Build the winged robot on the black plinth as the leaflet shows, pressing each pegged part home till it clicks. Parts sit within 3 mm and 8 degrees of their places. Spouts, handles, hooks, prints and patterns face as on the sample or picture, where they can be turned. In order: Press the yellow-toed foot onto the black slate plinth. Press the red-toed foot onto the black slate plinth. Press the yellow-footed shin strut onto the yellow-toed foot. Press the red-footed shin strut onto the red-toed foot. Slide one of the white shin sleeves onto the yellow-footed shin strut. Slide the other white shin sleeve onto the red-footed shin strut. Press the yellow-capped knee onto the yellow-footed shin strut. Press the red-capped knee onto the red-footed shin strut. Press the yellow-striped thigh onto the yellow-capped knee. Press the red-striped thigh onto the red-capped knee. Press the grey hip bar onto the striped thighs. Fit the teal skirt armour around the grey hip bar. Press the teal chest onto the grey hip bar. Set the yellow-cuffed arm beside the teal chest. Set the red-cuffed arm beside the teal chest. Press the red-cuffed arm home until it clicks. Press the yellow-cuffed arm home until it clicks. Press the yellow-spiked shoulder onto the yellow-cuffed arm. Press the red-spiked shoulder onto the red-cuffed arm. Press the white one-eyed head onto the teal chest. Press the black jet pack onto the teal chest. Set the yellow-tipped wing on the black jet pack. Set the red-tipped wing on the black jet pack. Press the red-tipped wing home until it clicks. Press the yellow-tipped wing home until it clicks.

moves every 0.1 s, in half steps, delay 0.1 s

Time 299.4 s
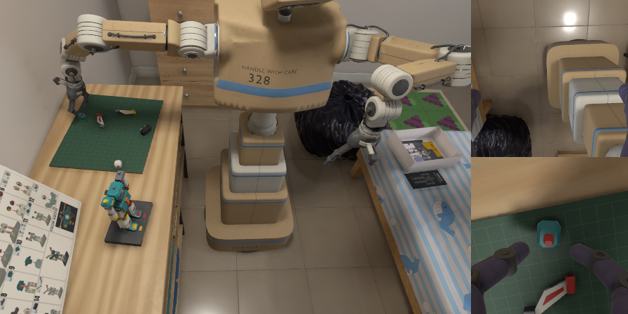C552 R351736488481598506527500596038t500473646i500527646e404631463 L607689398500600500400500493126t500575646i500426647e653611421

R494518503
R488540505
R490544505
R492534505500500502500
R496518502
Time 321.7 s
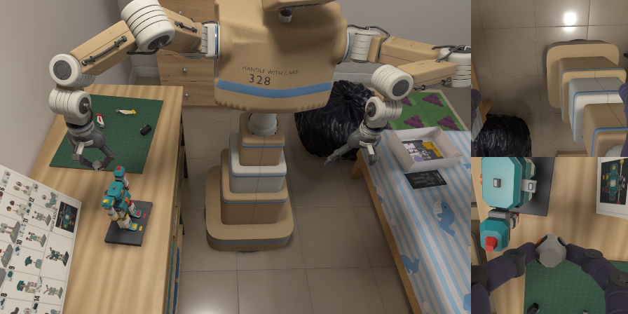C552 R415684380498600498400498490021t500482645i500520646e460592414 L607689398500600500400500493126t500575646i500426647e653611421

R554476449502428502500e523510486
R552500451502436502500
R533526469500458500500
R513538491498482500500
R502528502
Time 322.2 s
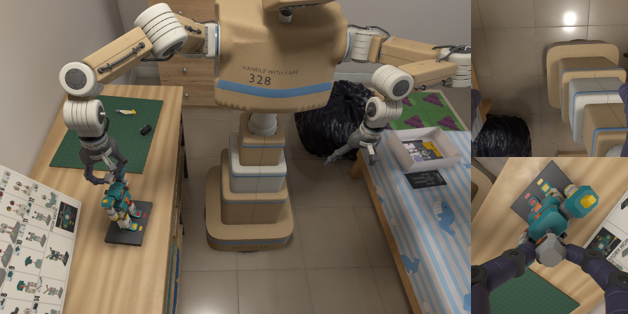C552 R427681367497600498423497437021t500482645i500520646e467594410 L607689397500600500400500493126t500575646i500426647e653610421

hold
hold
R500496504
R500498504
R500502504
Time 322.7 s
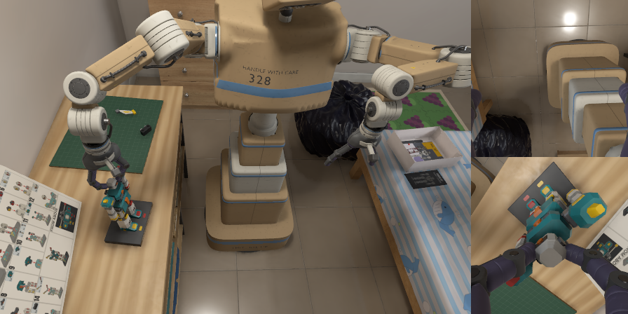C552 R427685367497600498424496435021t500482645i500520646e468596408 L607689398500600500400500493126t500575646i500426647e653610421

R500508504500500498500
R502510502
R502510502
hold
hold
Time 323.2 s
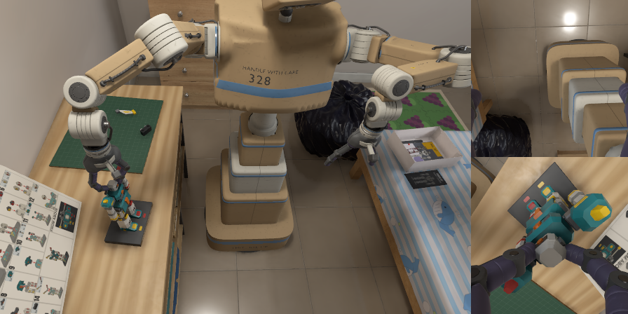C552 R427688367498600498424497435021t500482645i500520646e467598408 L607689398500600500400500493126t500575646i500426647e653610421

hold
R500502504
R500506504
R500508504
R502510504t500540474i500444452
R502512502
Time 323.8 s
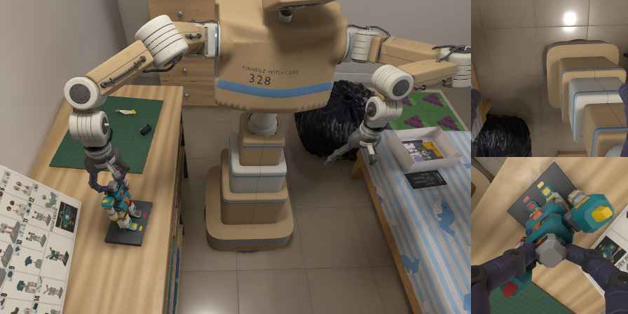C552 R427689367498600497424497435021t500482644i500520646e467599407 L607689398500600500400500493126t500575646i500426647e653610421

R500516502
hold
hold
hold
R500510504
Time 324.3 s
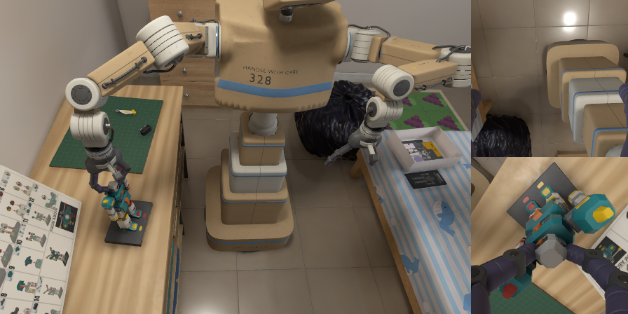C552 R428689367498600497424496435021t500482644i500520646e467599407 L607689398500600500400500493126t500575646i500426647e653611421

R500504504
R498500504
R498496504t500532482i500452469
Rt500512495i500481493
Rt500499500i500501500
Rt500497500i500502500
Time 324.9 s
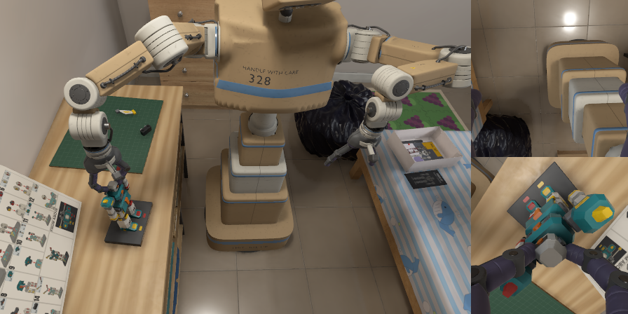C552 R427689367498600497424497435023t500481645i500521647e467599407 L607689398500600500400500493126t500575646i500426647e653611421

Rt500496500i500504500
Rt500493501i500506500
Rt500493501i500506500
Rt500496501i500503500
hold
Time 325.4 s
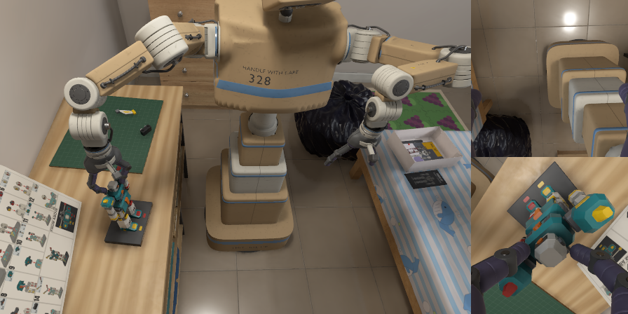C552 R427689367498600498424497435038t500473646i500528647e467599407 L607689398500600500400500493126t500575646i500426647e653610421

hold
R502466502
R501436508500504500500
R499426534500516500500
R497442562500530500500t500494500i500506500e515450535
R497482583500546498500t500490500i500509500
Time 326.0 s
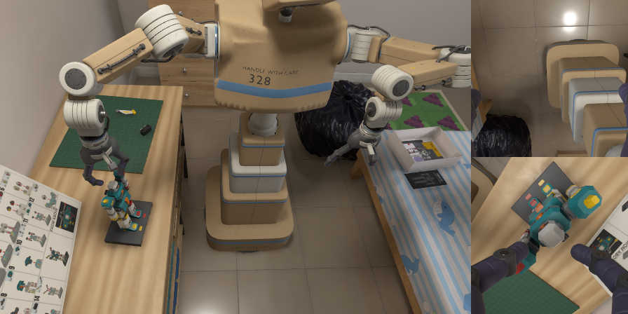C552 R427679370498600497421497439039t500472646i500528647e468593411 L607689398500600500400500493126t500575646i500426647e653610421

R498522595500560498500
R496544599502570498500
R494550597502572498500
R494552595500576498500
R496550591500576498500e486502499
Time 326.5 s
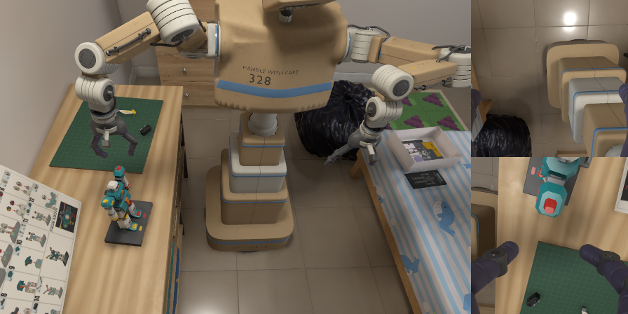C552 R426684393499600498401498489057t500463646i500537647e473587415 L607689398500600500400500493126t500575646i500426647e653611421

R497546587500576498500e476504500
R496546589502578498500e470508497
R495544587502576498500e463514493
R497546585500576500500e455516494
R497546583500576500500e448520496
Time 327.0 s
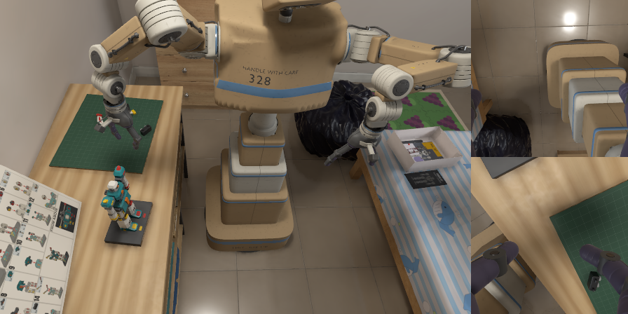C552 R425697416499600499418500557058t500462646i500537647e466589415 L607689398500600500400500493126t500575646i500426647e653611421

R495544585502576498500
R495544585502576498500
R495546587500576500500
R498548589500576500500
R498550593500576500500
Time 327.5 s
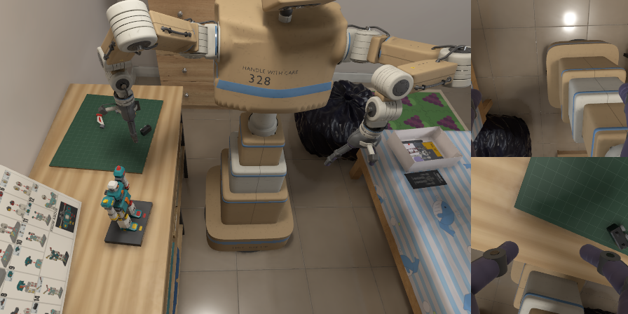C552 R424710438500600499474501597058t500462646i500537647e447596416 L607689398500600500400500493126t500575646i500426647e653611421

R496550595502574500500e401554543
R496550595502570500500
R496552591500564500500
R497554585500554500500
R499552564500538500500
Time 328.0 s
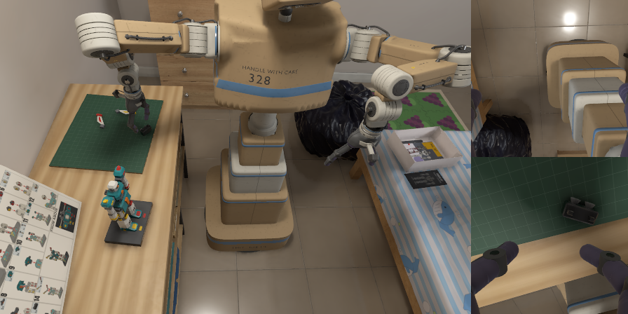C552 R422725462500600500539500592058t500462646i500537647e421611429 L607689398500600500400500493126t500575646i500426647e653611421

R501544538500522500500
R502524518
hold
R502498502
hold
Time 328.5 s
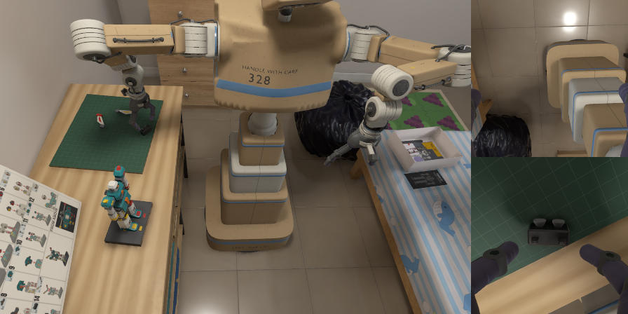C552 R422734472500600500556500583058t500462646i500537647e412621439 L607689398500600500400500493126t500575646i500426647e653611421

R500502502
R500520502
R502540502
R500544500
R502536500
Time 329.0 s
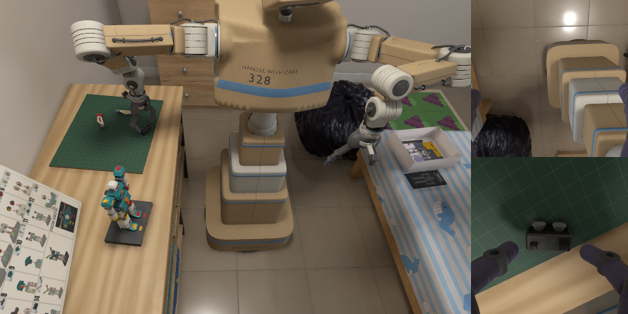C552 R422739472500600500556500583058t500462646i500537647e410624442 L607689398500600500400500493126t500575646i500426647e653611421

R502518502
hold
hold
Rt500506500i500494500
Rt500512500i500488500
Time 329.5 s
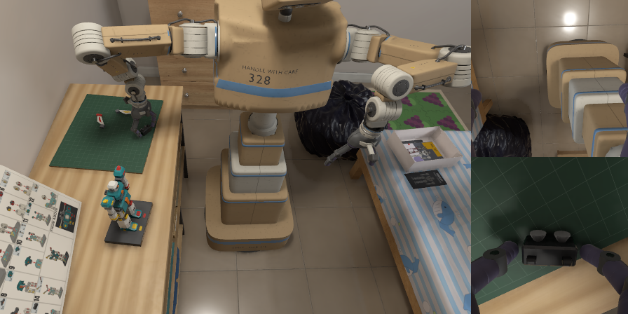C552 R422744471500600500556500583057t500462646i500537647e408627444 L607689398500600500400500493126t500575646i500426647e653611421

Rt500512500i500488500
hold
Rt500516495i500474491
Rt500532485i500452474
Rt500544474i500440456
Rt500543475i500441458
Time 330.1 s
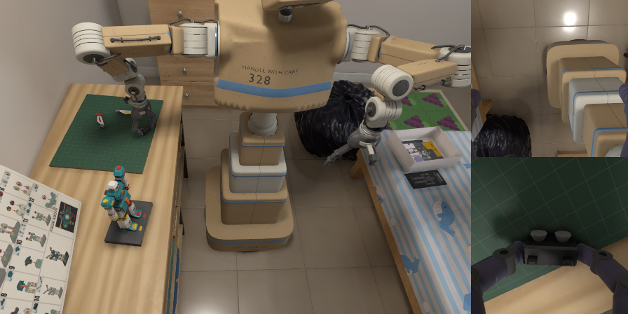C552 R422744471500600500556500583041t500471646i500529647e409627444 L607689398500600500400500493126t500575646i500426647e653611421

Rt500544475i500440457
Ri500439456
Ri500439457
R502494500
R499474492
R496452478500498500500
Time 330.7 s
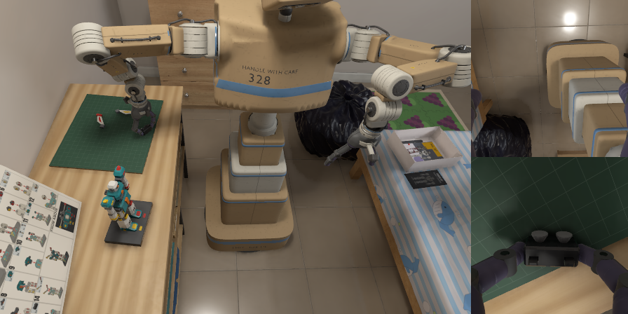C552 R422744471500600500556500583040t500473645i500530646e409627444 L607689398500600500400500493126t500575646i500426647e653611421

R488440451500494500500
R482438427500490500500
R479440414500488500500
R478444410500488500500
R476446406500486500500e576440451
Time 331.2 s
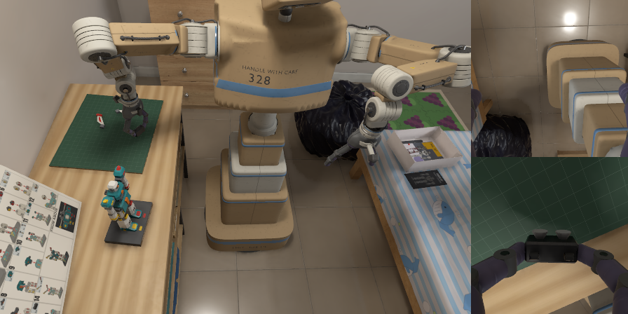C552 R418730457500600500551500586040t500473645i500530646e421613428 L607689397500600500400500493126t500575646i500426647e653611421

R476446406500486500500e571444464
R478448408500486500500
R480446405500484500500
R484446405500484500500
R492446404498484500500
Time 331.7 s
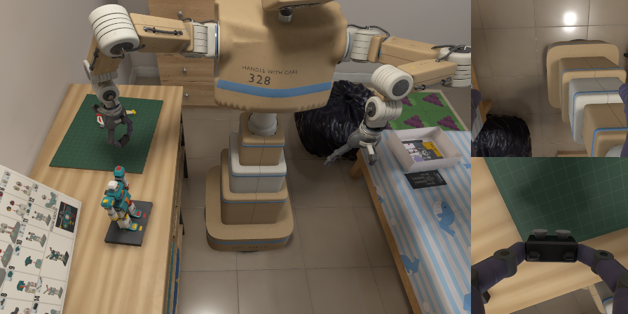C552 R412717431500600501539499592040t500473645i500530646e439600418 L607689398500600500400500493126t500575646i500426647e653611421

R500446406498484500500
R506446405500484500500e540476497
R514448408500484500500
R518446406498484500500
R522446406498486500500
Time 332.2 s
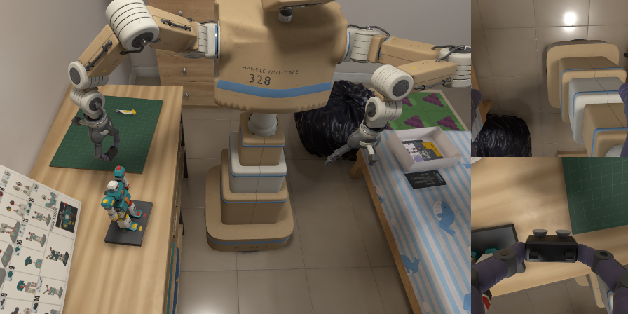C552 R411703406500600501525499597040t500473645i500530646e451593416 L607689398500600500400500493126t500575646i500426647e653611421

R522448406500486500500
R524446404500486500500
R522450406500488498500
R522462410498490498500e495524484
R519480418498490500500e494540474
